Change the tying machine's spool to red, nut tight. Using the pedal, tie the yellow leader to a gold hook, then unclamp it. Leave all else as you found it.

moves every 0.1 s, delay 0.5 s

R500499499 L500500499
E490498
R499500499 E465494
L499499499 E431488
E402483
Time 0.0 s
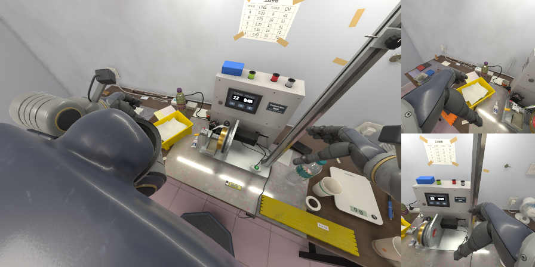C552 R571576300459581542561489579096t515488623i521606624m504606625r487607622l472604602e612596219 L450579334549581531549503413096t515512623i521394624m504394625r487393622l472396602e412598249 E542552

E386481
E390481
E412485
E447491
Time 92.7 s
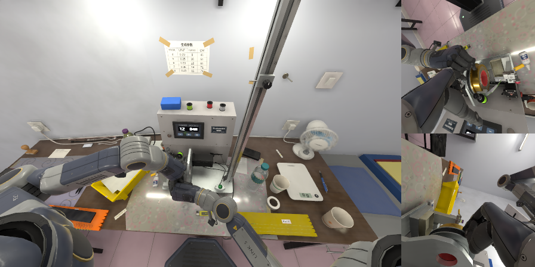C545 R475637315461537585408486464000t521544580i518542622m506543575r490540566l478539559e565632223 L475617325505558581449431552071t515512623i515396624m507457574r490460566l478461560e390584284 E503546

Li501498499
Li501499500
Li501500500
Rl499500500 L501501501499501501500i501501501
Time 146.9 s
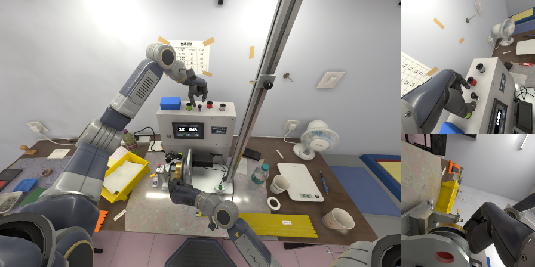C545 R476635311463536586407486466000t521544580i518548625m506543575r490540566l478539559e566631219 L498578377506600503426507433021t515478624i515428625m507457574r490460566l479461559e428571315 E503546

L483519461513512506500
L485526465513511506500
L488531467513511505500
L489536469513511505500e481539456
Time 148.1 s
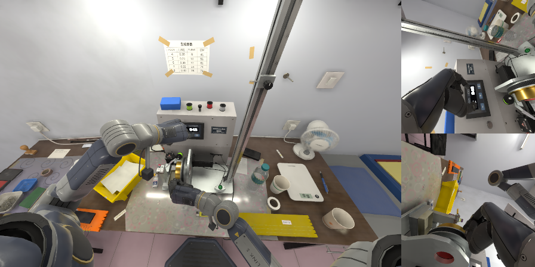C545 R476635311463536586407486466000t521544580i518548625m506543575r490540566l478539559e566631219 L479599337496577564403513478021t515479624i515428625m507457574r490460566l479461559e399606275 E503546

L499525515e497497500
L501515515e500502509
L502510512e502503509
L501508509
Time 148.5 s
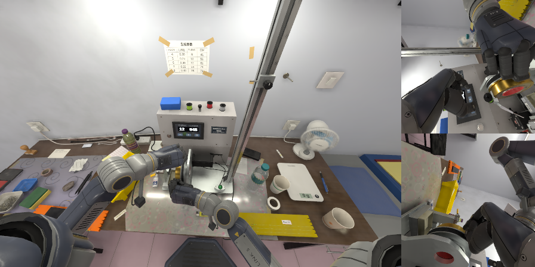C545 R476635312463536586407486466000t521544580i518548625m506543575r490540566l478539559e566631220 L476614329501564577400508495021t515479624i515428625m507457574r490460566l479461559e399616244 E503546

L501507509
L501505507
hold
hold
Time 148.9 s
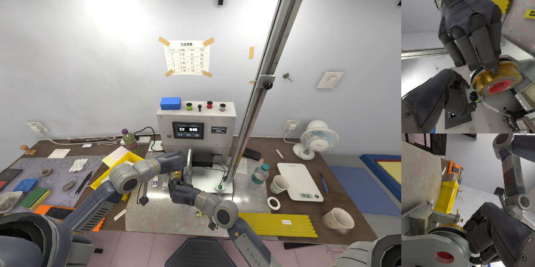C545 R476636312463536586407486466000t521544580i518548625m506543575r490540566l478539559e566631219 L476626334503561579400506499021t515479624i515428625m507457574r490460566l479461559e398615241 E503546

hold
Lt500495500i500504500
Lt500494500i500505500
Lt500494500i500505500
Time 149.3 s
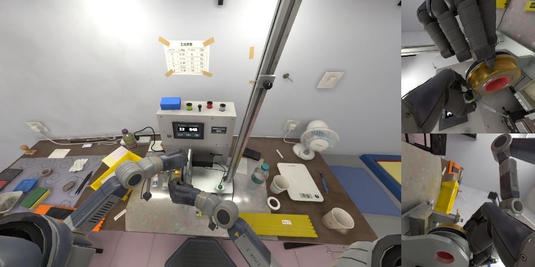C545 R476635312463536586407486466000t521544580i518548625m506543575r490540566l478539559e566631219 L476629339503561579400506499021t515479624i515428625m507457574r490460566l479461559e399615244 E503546

Lt500495500i500505500
Lt500501500i500505500
Lt500499500i500501500
Lt501486496i502513496m500500499r500500499l500499499
Lt503472490i504525490m500500497r500500497l501500498
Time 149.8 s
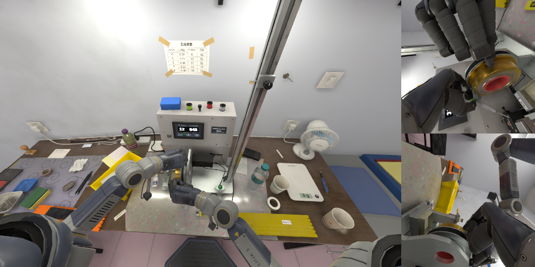C545 R476635312463536586407486466000t521544580i518548625m506543575r490540566l478539559e566631219 L476629339503561579400506499016t515475624i515431626m507457574r490460566l479461559e399615244 E503546

Lt504464485i506532485l501500497
Lm500500497r500500497l501500497
Li506532485m500500497r500500497
Lm500500497r500500497l500500498
Lm500500497r500500497l500500498
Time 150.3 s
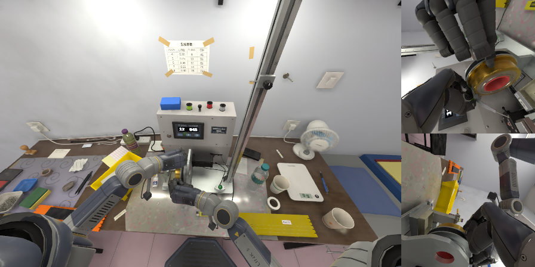C545 R476635312463536586407486466000t521544580i518548625m506543575r490540566l478539559e566631219 L476629339503561579400506499012t515474625i515435626m507457574r490460566l479461559e399615244 E503546

L501500499
L501501501496500501500m500500497r500499497l500499498
L502502503492500501500
L501503505490500501500t502466486i506533485m500500497l500499498
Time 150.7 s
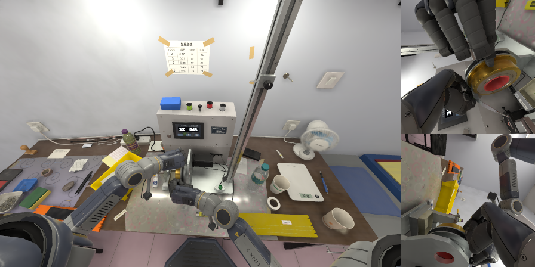C545 R476635312463536586407486466000t521544580i518548625m506543575r490540566l478539559e566631219 L476629339503561579400506499010t516471624i515436625m507457570r490460562l479461556e399615244 E503546

L501503504491501500500m500499498r499499499l500499499
L501502502495500500500
L501500500498500501500
Lm500499499r500499499l500499499
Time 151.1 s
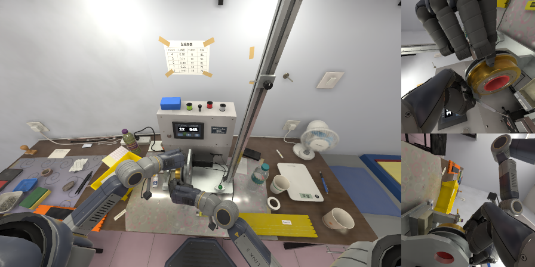C545 R476635312463536586407486466000t521544580i518548625m506543575r490540566l478539559e566631219 L476629339503563578400506499010t516471624i516436625m507457567r490460559l479460553e399615246 E503546

hold
hold
R501499501
R501500504
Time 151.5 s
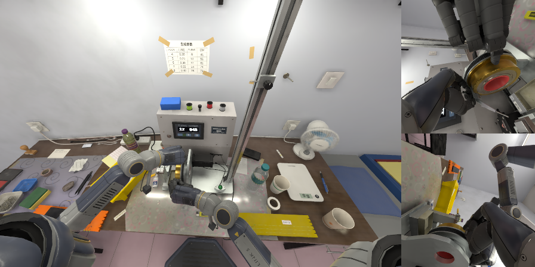C545 R476636312463536586407486466000t521544580i518548625m506543575r490540566l478539559e566631219 L476631341503572570400506499010t516471624i515436625m507456564r490459557l478459552e398614253 E503546

R501501505
R501502504
R501501502
hold
L501499498500500500500
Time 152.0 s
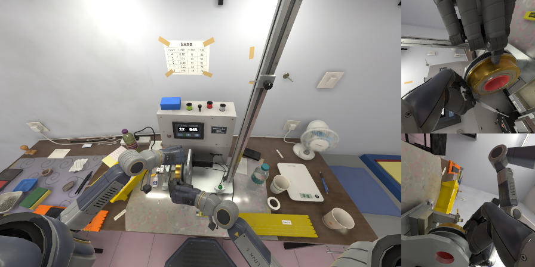C545 R476635312463536586407486466000t521544580i518548625m506543575r490540566l478539559e566631219 L476631341503572569400505499011t516471624i515436625m507455563r490458556l478458551e398614254 E503546

hold
R501500501i499500500
R501501503 L501500499
R501502505
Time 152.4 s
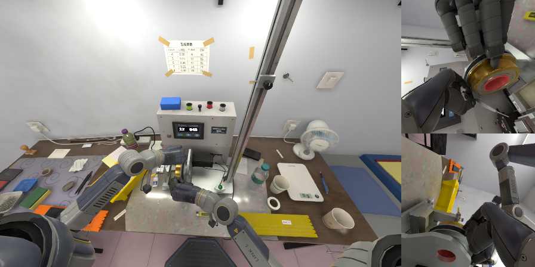C545 R476636314463536586407486466000t521544580i518548625m506543575r490540566l478539559e565632221 L476631341503572569400505499011t516471624i515436625m507455563r490458556l478458551e398614254 E503546

R502504508
R502505511
R502506513
R502506516
R502507518
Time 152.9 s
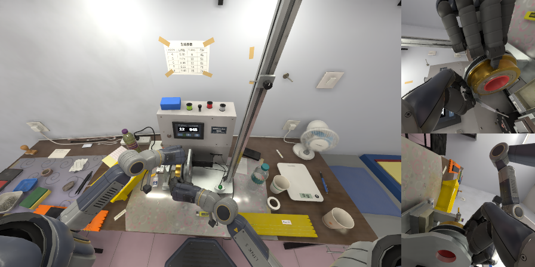C545 R476636314463536585407486465000t521544580i517548624m506543575r490540566l478539559e565632221 L476631341503572569400505498011t516471624i515436625m507455563r490458556l478458551e398614254 E503546

R503507520
Ri499502501
hold
Ri499502501
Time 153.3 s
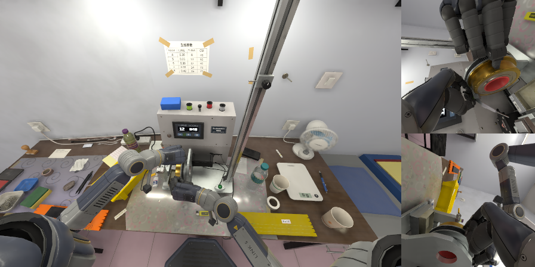C545 R475637315462536585408486464000t521544580i517547624m506543575r490540566l478539559e564632223 L475630342503572570400505498011t515472624i515436625m507455563r490458556l478458551e398614255 E503546

Ri499503501
L501502503
R502507522 L501501500502501500500
R502508523 L501499498505501500500
L501498496505500500500
